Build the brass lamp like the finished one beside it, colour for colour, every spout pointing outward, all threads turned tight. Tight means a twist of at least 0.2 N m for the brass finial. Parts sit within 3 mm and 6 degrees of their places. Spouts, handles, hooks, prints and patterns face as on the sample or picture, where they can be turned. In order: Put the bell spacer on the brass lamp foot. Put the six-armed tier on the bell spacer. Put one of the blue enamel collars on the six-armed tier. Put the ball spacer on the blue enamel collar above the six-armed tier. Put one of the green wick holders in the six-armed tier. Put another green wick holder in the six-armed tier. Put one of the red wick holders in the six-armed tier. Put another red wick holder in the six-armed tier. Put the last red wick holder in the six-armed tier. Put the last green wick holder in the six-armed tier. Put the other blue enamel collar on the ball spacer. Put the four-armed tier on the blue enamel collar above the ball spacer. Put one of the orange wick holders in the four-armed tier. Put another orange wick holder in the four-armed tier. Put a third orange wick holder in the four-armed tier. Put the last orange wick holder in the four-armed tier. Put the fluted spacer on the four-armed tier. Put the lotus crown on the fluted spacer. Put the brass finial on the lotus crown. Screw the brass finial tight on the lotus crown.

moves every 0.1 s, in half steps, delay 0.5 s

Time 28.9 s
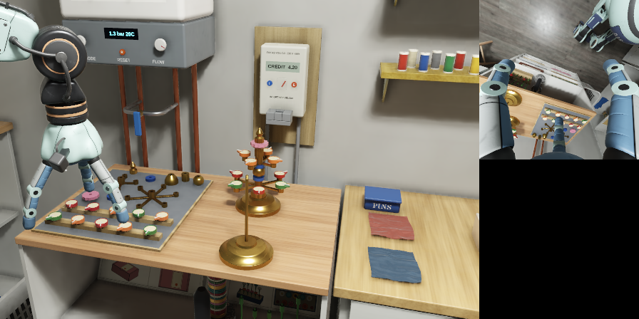C522 R430591414499600501407499538142t500418647i571541647m429541647e355504380

hold
B503500501
B511500502
B522501505
B533501507
B543501510
B552501511
B558502513
B563503514
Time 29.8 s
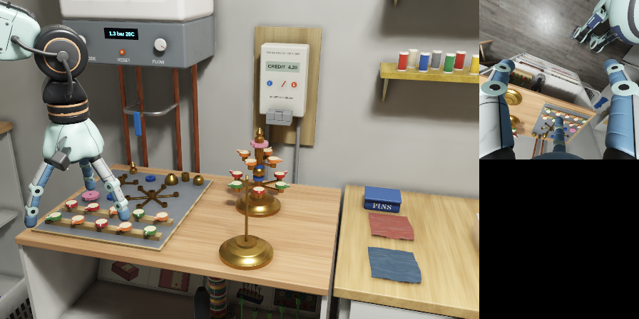C522 R430591417499600501407499537142t500418647i571541647m429541647e355504381

B566503515
B568502515
B566502515
B564502514
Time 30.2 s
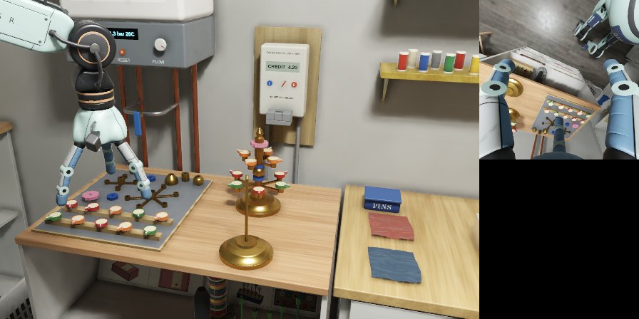C522 R436591438499600501406499534142t500418647i571541647m429541647e361504398

B559502513
B554502512
B546502511
B537501509
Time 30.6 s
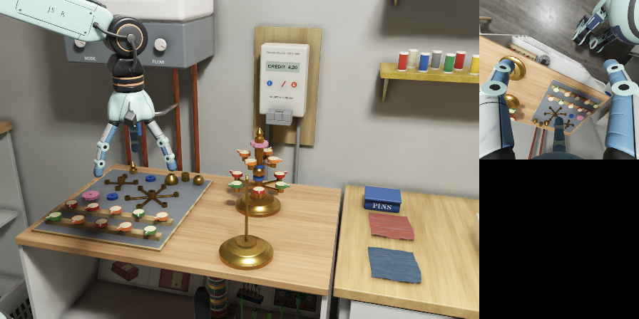C522 R443591469499600500405499530142t500418647i571541647m429541647e369504424

B527501506
B515500503
hold
hold
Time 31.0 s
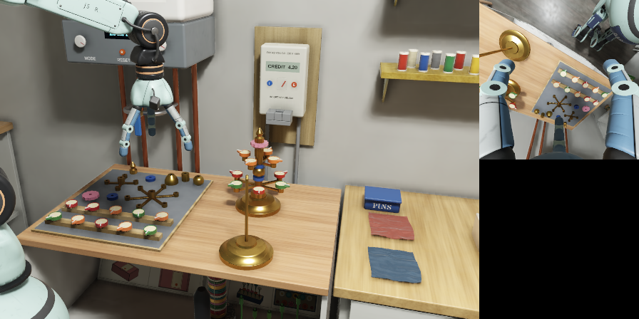C522 R447591496499600500404499526142t500418647i571541647m429541647e376504450

hold
hold
hold
hold
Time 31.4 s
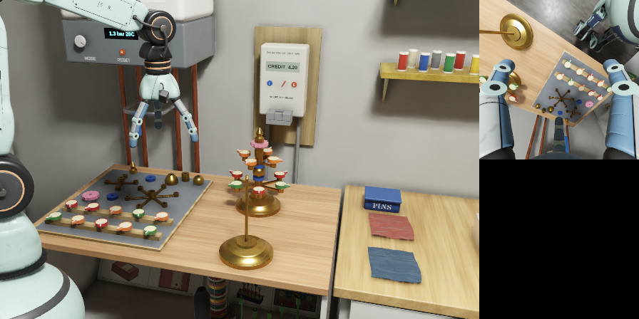C522 R449591507499600500403499525142t500418647i571541647m429541647e379504462

hold
hold
hold
hold
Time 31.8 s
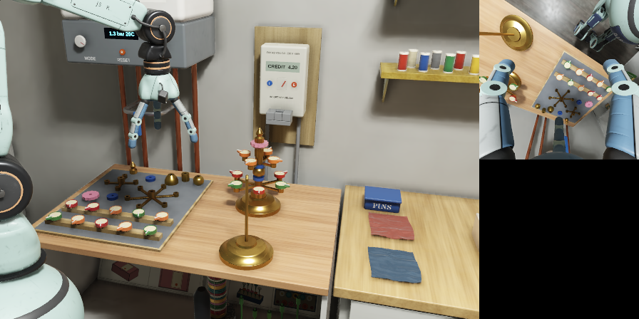C522 R449591506499600500403499525142t500418647i571541647m429541647e379504461

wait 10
R497510514t500512500i490494500m510494500
R496520530502502501500
R496528543502504501500t500511500i491495500m509495500
R494534549503504499500t500507499i491495499m509495499
R492538554503504499500t500506500i491495500m509495500
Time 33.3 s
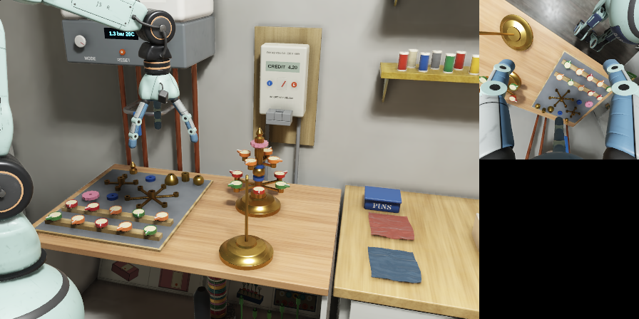C522 R449591506499600500403499525142t500418647i571541647m429541647e379504462

R490542560504506499500t500505500i491495500m509495500
R493544565504506499500t500506500i490494500m510494500
R492546569504508499500t500507500i490494500m510494500
R491548571506508500500t500508500i490494500m510494500
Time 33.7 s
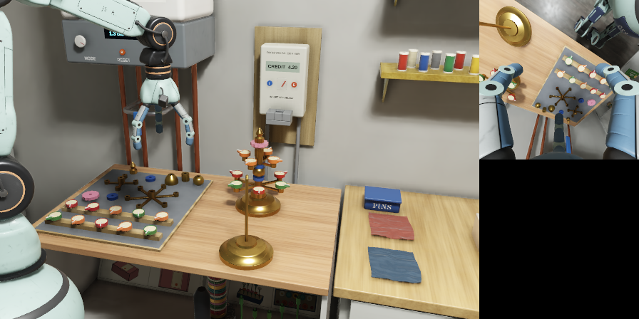C522 R448596513499600501404499527123t500431647i560535647m440535647e382505464

R489550570506508500500t500508500i490494498m510494498
R490548568506510500500t500508500i490494494m510494494
R492548569508510501500t500508500i490494491m510494491
R491548571508510501500t500508500i495497494m505497494
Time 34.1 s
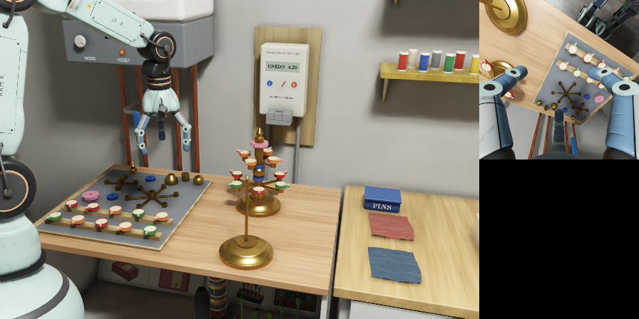C522 R446605526500600503405499531100t500438647i549528647m451528647e388506470

R491548571508512501500t500511494i497498495m503498495
R492548569508512501500t500512491
R492548569506510500500t500507497i496498497m504498497
R490546568506510500500t500508501i489494495m511494495
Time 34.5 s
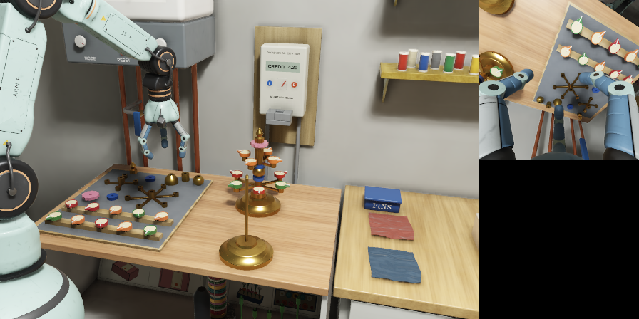C522 R444615542500600506407498537074t500448647i536520643m464520643e394510479

R489548570508512501500t500501499i500501500m500501500
R492548569508510501500t500503497i499500500m501500500
R492548569506508500500t500499495i506503503m494503503
R492548569506508500500
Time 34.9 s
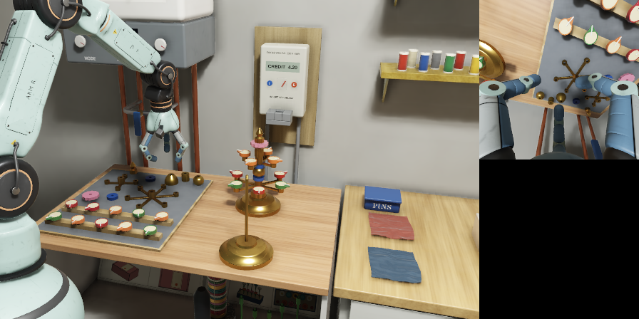C522 R442626557500599511411495545057t500462640i531518637m469518637e399516490

R490548568506508500500
R490546566506508500500
R492544563506506500500
R494540557504506501500
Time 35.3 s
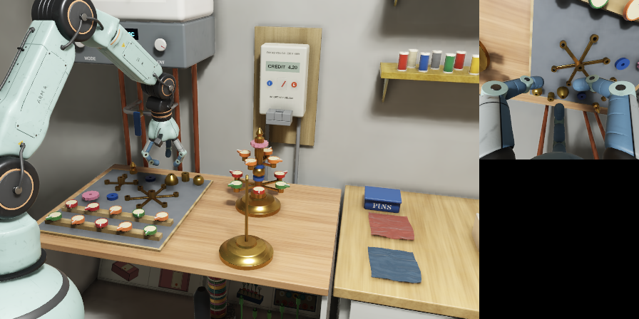C522 R440636572501599515414493551050t500465639i527516636m473516636e403523501

R494534549504504501500
R494528542504504499500
R494526538
R496522532502502501500
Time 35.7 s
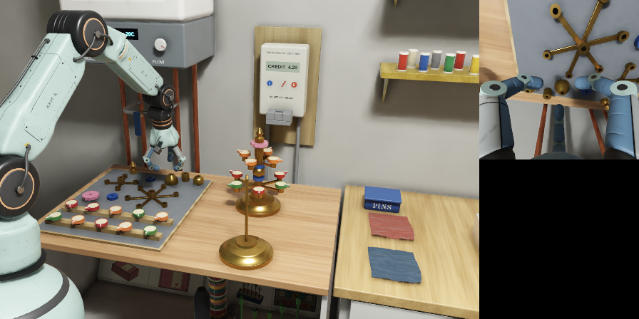C522 R438646587502598518418491556055t500465637i531517637m469517637e405533511

R498518525
R499508515
hold
R500500500
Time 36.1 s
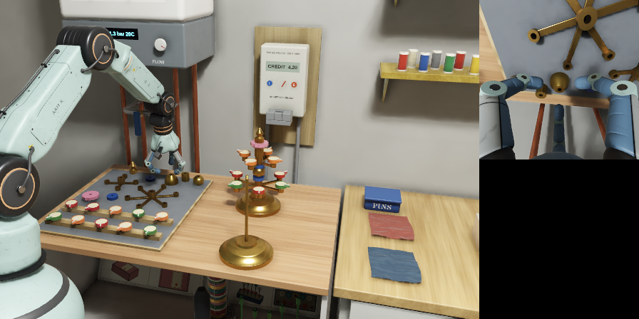C522 R437654597502598520420490559055t500465637i531517637m469517637e406542519

hold
R500500500
hold
hold
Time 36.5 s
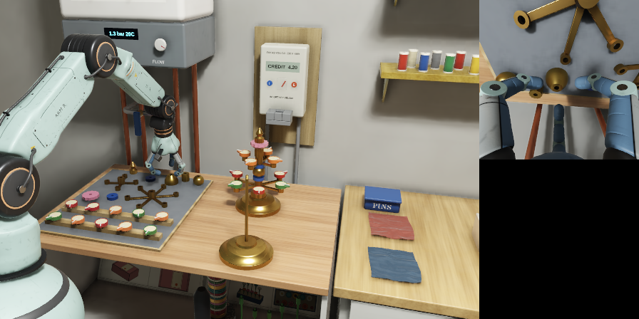C522 R437657602502598521420489559055t500465637i531517637m469517637e406547523

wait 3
R506518502
R511536506500502500500
R508542507
R504536508
R500530506
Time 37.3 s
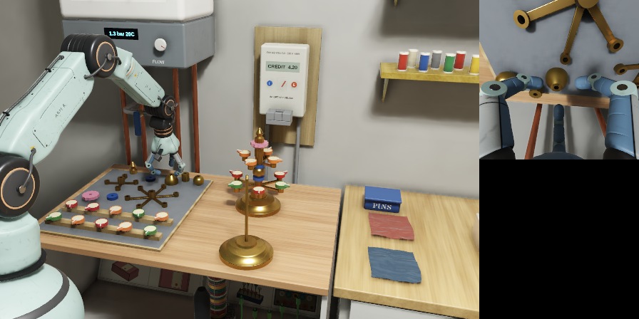C522 R437657602502598521420489559055t500465637i531517637m469517637e406547523

R500522506
hold
R500506500t500500499
hold
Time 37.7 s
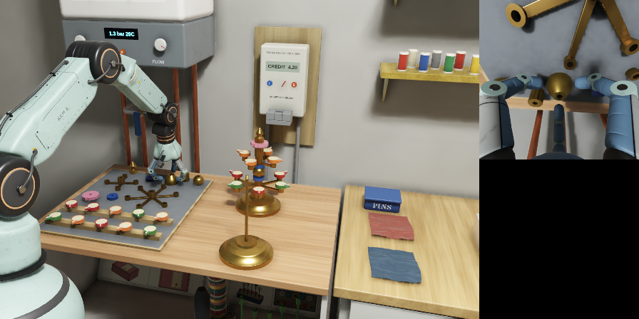C522 R438663603502598521421489560055t500465637i531517637m469517637e408551525

Ri501501501
Rt500502499i496498496m504498495
R502508501t500504497
R501510503i496498497
Rt500503499i496498499m503498499
Ri495497500m505498500
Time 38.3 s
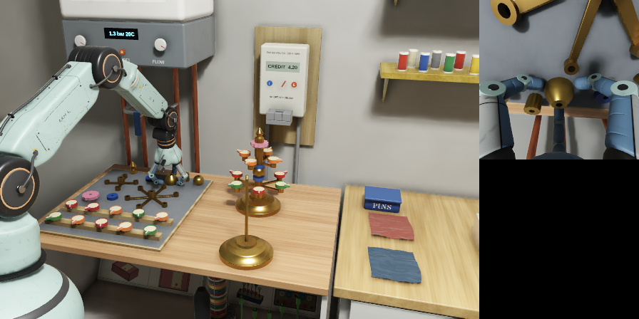C522 R438667604502598521421489560054t500465636i530517636m469517637e408555527

Ri501500500
Rt500498502i499500500m501500500
Rt500501500i495498498m504498498
Rt500505498i490495495m508495495
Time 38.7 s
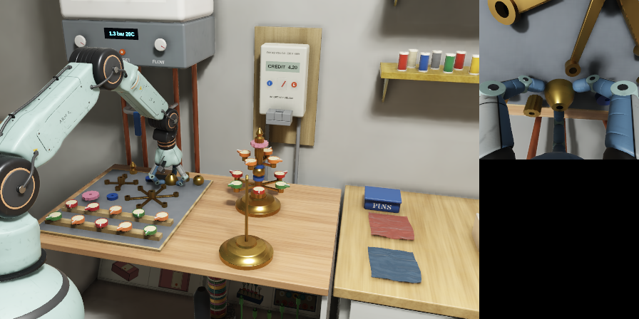C522 R438668604502598521421489560046t500469632i527515633m473515633e408556527

Rt500507497i488493493m511493493
Ri489494494m510494494
Ri490494495
hold
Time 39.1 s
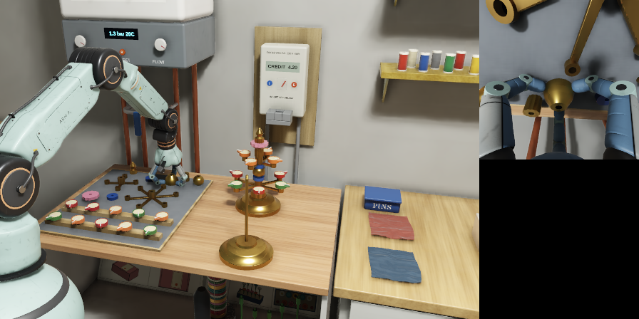C522 R438668604502598521421489560043t500469633i526515633m475514633e408556527

hold
R499482496500500500500
R499460489
R498434480498500499500
R492424468496500501500
R469444441493500502500
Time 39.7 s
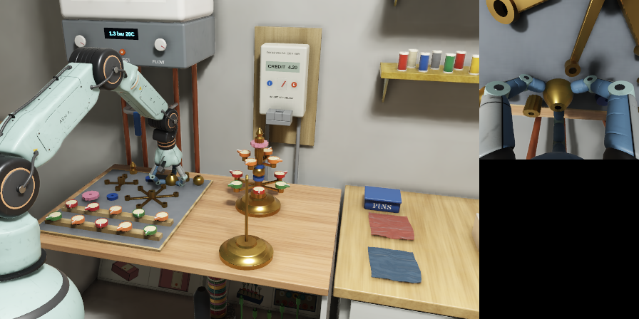C522 R438668604502598521421489560041t500470633i524513632m476513632e408556527

R450480416493500502500
R451498412494500500500
R465502421494500500500
R477502435t500507497m508494496
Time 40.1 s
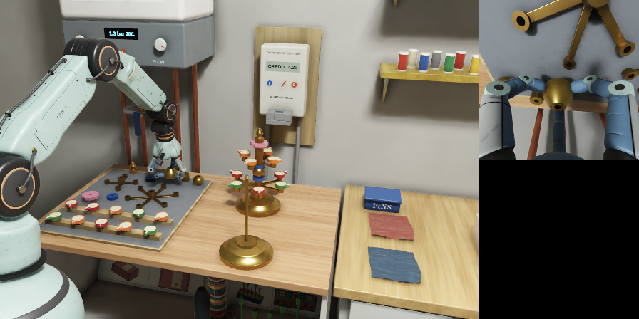C522 R438658601503598520420490560041t500470633i524513632m476513632e407550524

R488502454
R494500475497500501500
hold
hold
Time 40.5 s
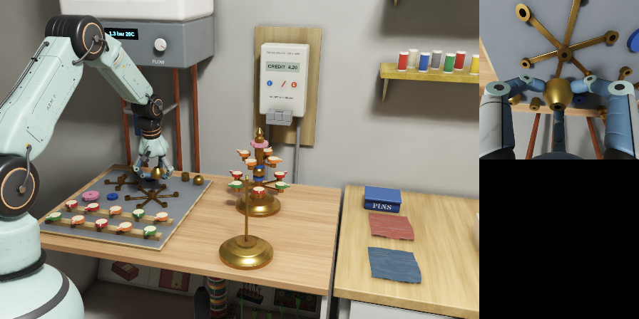C522 R429654584502599516421492560041t500470633i524513632m476513632e402536515

R500500500
hold
hold
hold
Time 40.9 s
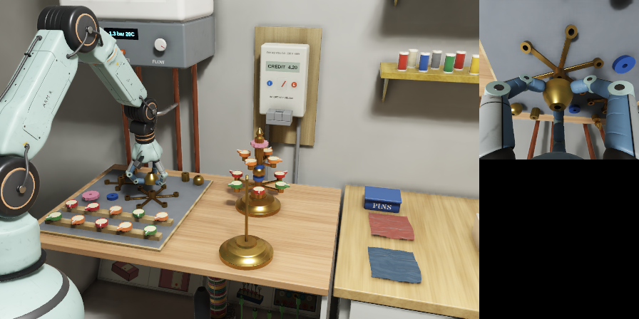C522 R426654575502599514421493561041t500470633i524513632m476513632e401531511

hold
R498518499507500498500
R496536499514500496500
R497538497512500496500
R499526497
R500514500
R500504500
